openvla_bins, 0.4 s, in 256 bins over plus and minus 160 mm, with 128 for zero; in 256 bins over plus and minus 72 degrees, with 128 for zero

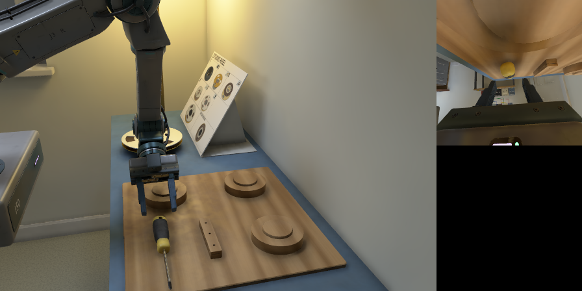R -132 136 836, 19 83 -52, 97 -10 21, 54. Base. Camera 1320, 0 -92 -40

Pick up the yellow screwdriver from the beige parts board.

129 134 127 128 128 128 126 128 128 128
